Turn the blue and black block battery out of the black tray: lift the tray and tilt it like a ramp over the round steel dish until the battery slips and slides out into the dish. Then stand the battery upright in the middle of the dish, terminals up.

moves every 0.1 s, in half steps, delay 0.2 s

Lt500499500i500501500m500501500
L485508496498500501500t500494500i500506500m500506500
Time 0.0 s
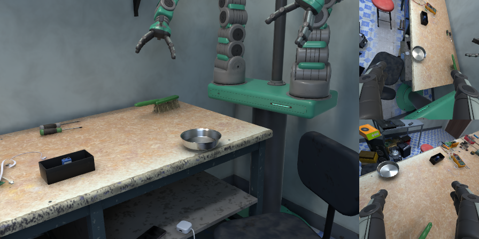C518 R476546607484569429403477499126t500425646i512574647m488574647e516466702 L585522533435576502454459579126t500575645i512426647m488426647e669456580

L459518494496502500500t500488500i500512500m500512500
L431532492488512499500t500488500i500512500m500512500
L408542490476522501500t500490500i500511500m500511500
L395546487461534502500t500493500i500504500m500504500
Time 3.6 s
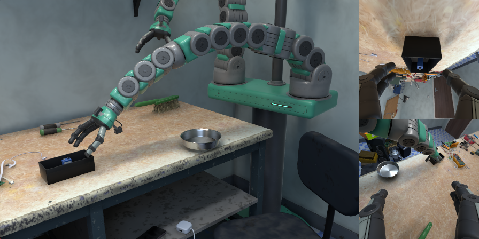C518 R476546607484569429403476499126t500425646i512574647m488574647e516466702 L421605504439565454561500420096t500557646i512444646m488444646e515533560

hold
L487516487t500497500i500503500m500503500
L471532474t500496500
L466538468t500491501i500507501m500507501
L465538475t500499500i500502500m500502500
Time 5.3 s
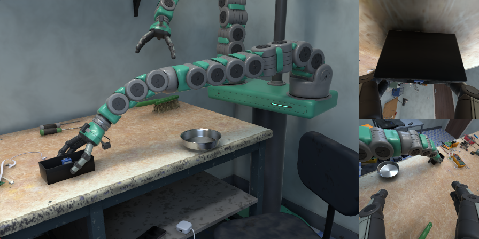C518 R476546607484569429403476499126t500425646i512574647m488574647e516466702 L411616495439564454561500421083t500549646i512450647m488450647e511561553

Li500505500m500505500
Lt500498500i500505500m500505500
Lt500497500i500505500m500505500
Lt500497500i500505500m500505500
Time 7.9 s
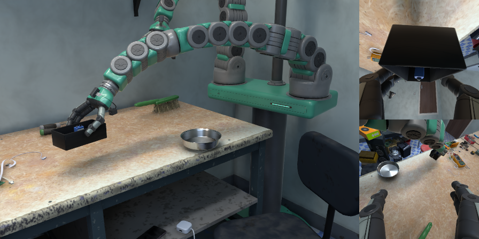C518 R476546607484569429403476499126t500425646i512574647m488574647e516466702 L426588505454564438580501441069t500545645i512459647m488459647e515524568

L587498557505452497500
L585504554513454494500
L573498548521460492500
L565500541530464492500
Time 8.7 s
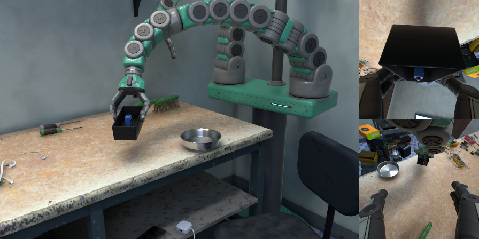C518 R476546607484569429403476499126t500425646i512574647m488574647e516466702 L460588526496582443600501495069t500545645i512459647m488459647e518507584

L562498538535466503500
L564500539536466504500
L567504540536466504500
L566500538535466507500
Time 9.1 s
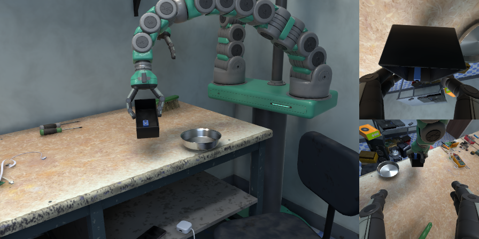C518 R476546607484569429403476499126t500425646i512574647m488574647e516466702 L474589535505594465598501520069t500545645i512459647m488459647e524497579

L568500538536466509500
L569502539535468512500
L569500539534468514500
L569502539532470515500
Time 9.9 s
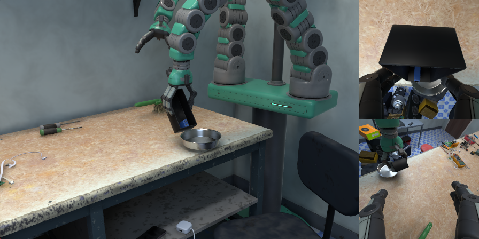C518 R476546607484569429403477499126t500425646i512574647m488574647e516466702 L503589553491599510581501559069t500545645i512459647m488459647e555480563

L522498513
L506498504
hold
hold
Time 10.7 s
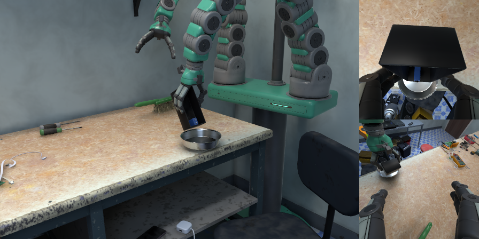C518 R476546607484569429403476499126t500425646i512574647m488574647e516466702 L509589555485597520579500561069t500545645i512459647m488459647e565480556

L521510474528500520500
L521514474528500520500
L519516475529500521500
L519520475529500521500
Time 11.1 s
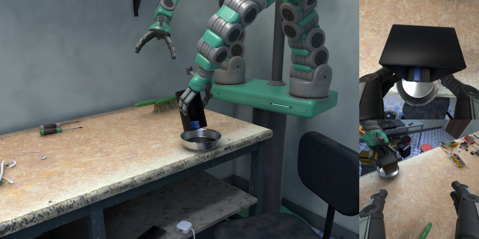C518 R476546607484569429403476499126t500425646i512574647m488574647e516466702 L513591550471588538579500561069t500545645i512459647m488459647e580489538

L518526473528500520500
L516530474526500521500
L517530480528500520500e538580456
L516530479528500520500e525574461
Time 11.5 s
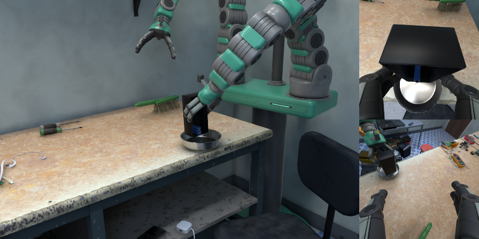C518 R476546607484569429403476499126t500425646i512574647m488574647e516466702 L516596545458572555579500561069t500545645i512459647m488459647e592506524

L515524481528500520500e518570464
L511518486526500521500e510564470
L509512487525500519500e504558473
L505508488522500518500e499550476
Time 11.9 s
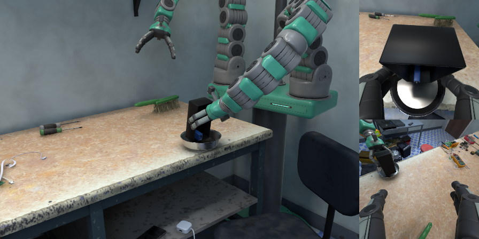C518 R476546607484569429403476499126t500425646i512574647m488574647e516466702 L519601542449552568579499561069t500545645i512459647m488459647e596521516

L504508494519500515500e496542482
L503502496514500511500e496530488
L500498500507500505500e497514490
L496492504504500503500e498498492
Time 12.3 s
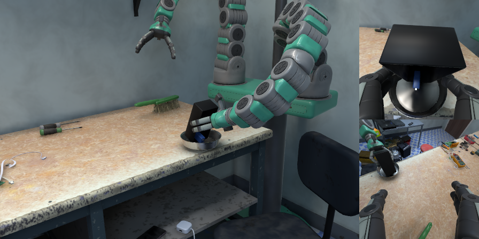C518 R476546607484569429403476499126t500425646i512574647m488574647e516466702 L520602540443536574579500561069t500545645i512459647m488459647e596530512

L490486512e496484493
L487482518499500498500e494474496
L484480526496500496500
L480478528493500495500
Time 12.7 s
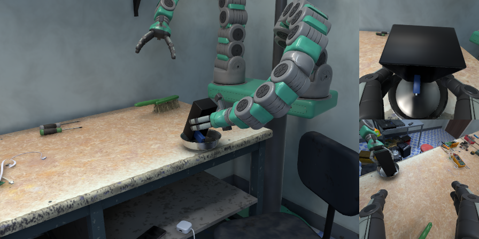C518 R476546607484569429403476499126t500425646i512574647m488574647e516466702 L518599543443535574579500561069t500545645i512459647m488459647e595527511

L478476531493500495500
L479476529492500493500
L487484518493500495500
L496494504
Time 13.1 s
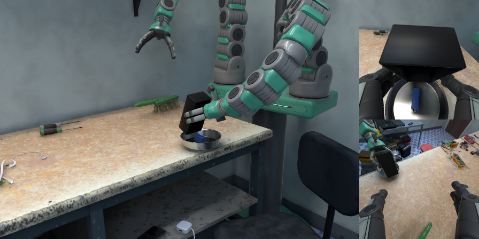C518 R476546607484569429403476499126t500425646i512574647m488574647e516466702 L514594549445542572579499561069t500545645i512459647m488459647e592519515

hold
hold
L487476504
L470456506500502500500
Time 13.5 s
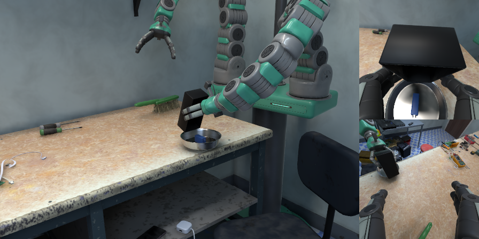C518 R476546607484569429403476499126t500425646i512574647m488574647e516466702 L513594549445544571579500561069t500545645i512459647m488459647e592517516

L445460489489506492500
L424476469476512483500
L423486467467516479500
L434494470462520477500
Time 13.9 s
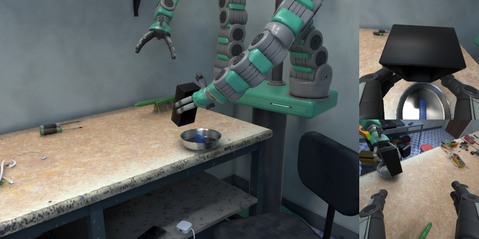C518 R476546607484569429403476499126t500425646i512574647m488574647e516466702 L503586547452553570582499557069t500545645i512459647m488459647e579508520

L440498470457524477500
L444498472456526479500
L442500473455526482500
L445500474455526482500
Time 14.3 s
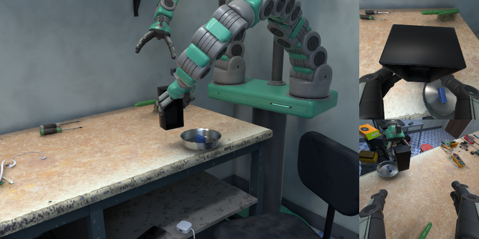C518 R476546607484569429403476499126t500425646i512574647m488574647e516466702 L490586540474579556591500542069t500545645i512459647m488459647e554500531

L442498473453526486500
L445502474452528488500
L445502474450528489500
L444500472449526492500
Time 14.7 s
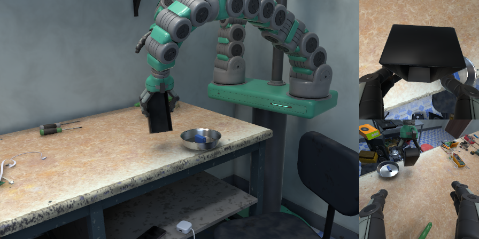C518 R476546607484569429403476499126t500425646i512574647m488574647e516466702 L478586534493595530597500523069t500545645i512459647m488459647e535501544

L444502472451526496500
L445502471450528498500
L447500470449528501500
L448504472450528503500
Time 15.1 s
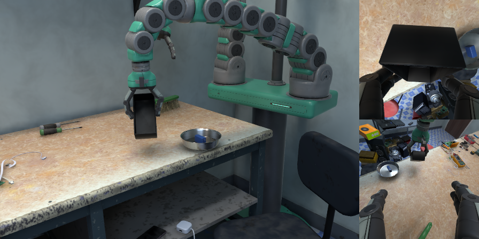C518 R476546607484569429403476499126t500425646i512574647m488574647e516466702 L466586527500600494600500503069t500545645i512459647m488459647e523507557

L450506471449528505500
L450506471448528508500
L452504470449528510500
L451504469453528513500
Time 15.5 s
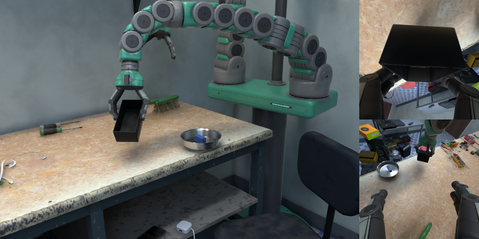C518 R476546607484569429403476499126t500425646i512574647m488574647e516466702 L454587521492591459598501482069t500545645i512459647m488459647e518511569

L446506464455530513500
L437504458459536516500
L420506451473546513500
L406506442488552508500
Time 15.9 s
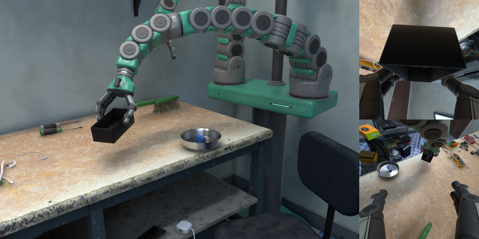C518 R476546607484569429403476499126t500425646i512574647m488574647e516466702 L441587513472572437592501460069t500545645i512459647m488459647e518517575

L411516437496550504500
L419526445499546503500e484572419
L436546452498540501500e482584433
L452568462496530502500e487598451
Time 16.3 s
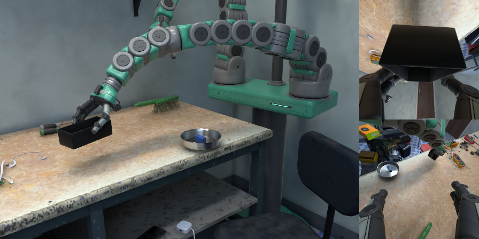C518 R476546607484569429403476499126t500425646i512574647m488574647e516466702 L421591502449569448572501431069t500545645i512459647m488459647e515531559

L471584474497518504500e488588472
L488584486e491564491
R500500500 L498566492e495540498
L504554496
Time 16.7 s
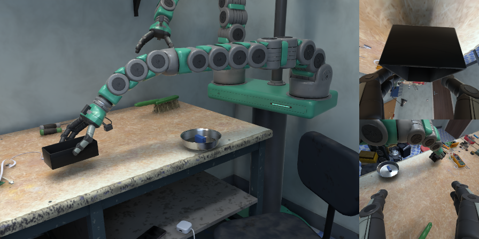C518 R476546607484569429403476499126t500425646i512574647m488574647e516466702 L414606498441568455561501421069t500545645i512459647m488459647e512549553

L500530500
L501512497
hold
hold
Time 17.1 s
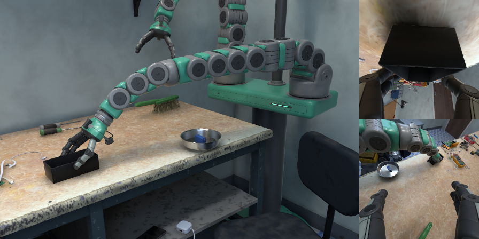C518 R476546607484569429403476499126t500425646i512574647m488574647e516466702 L414614497441567455561501421069t500545645i512459647m488459647e512554553

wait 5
Lt500489499i500509499m500509499
Lt500499500i500501500m500501500
Lt500501500i500499500m500499500
Lt500501500i500498500m500498500
Lt500501500i500498500m500498500
Lt500502500i500497500m500497500
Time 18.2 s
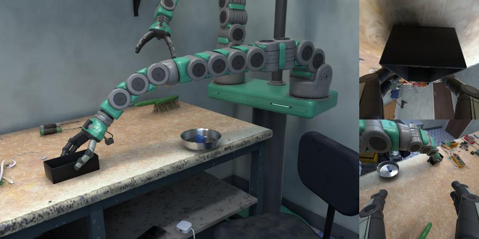C518 R476546607484569429403476499126t500425646i512574647m488574647e516466702 L414614497441567455561501421074t500548645i512456647m488456647e512554553

Lt500508500i500492500m500492500
Lt500509500i500490500m500490500
Lt500506500
hold
Li500498500m500498500
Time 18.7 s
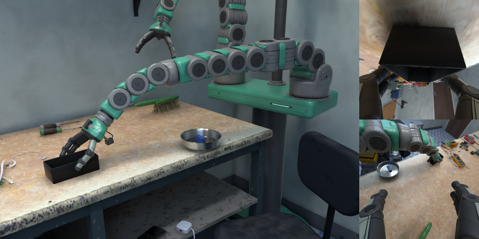C518 R476546607484569429403476499126t500425646i512574647m488574647e516466702 L414614497441567455561501421091t500556645i512448647m488448647e512554553

hold
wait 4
L511478508
L524452517t500496500i500502500m500502500e516418505
L534438523t500490500i500508500m500508500e527400509
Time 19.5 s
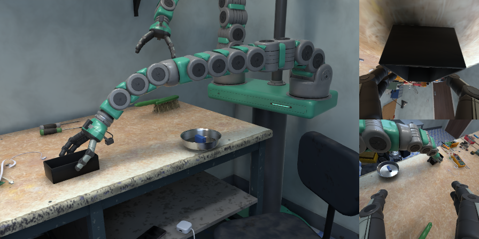C518 R476546607484569429403476499126t500425646i512574647m488574647e516466702 L415612497441567455561501421093t500556645i512446647m488446647e512550553

L541434524502500499500t500487500i500511500m500512500
L551438526509498500500i500512500m500512500
L566452521524490504500i500512500m500512500
L580466518536484504500t500497500i500512500m500512500
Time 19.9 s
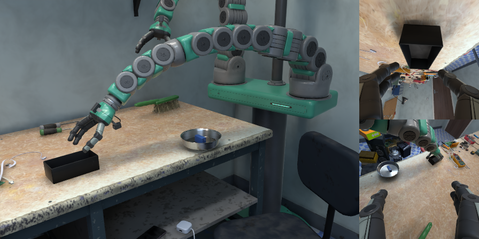C518 R476546607484569429403476499126t500425646i512574647m488574647e516466702 L423598503441567456562503421071t500544645i512456647m488456647e519528557

L590476515546480506500t500496500i500512500m500512500
L595484515555474506500t500493500i500511500m500511500
L598492518562470503500t500488500i500505500m500505500
L597492521564468502500t500488500i500504500m500504500
